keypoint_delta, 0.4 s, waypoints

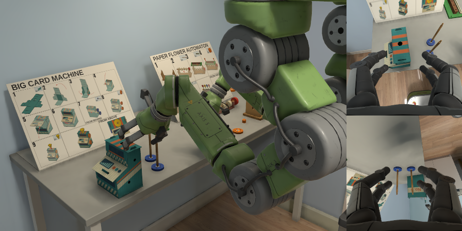R 54 522 1180, -59 77 -25, 40 0 -92, 59, tips 18 -38 147, 18 38 146, -18 38 147, -18 -38 147. L -113 449 954, -47 73 51, 80 11 59, 76, tips 19 46 147, 18 -46 147, -18 -46 147, -18 46 147. Base. Camera 1426, -1 37 93, 100 3 0

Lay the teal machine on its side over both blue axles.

R500500500498500505502500496t500500500i500500500m500501500r500499500 L470541521492486514500507488t500501500i500500500m500499500r500500500 B500500500
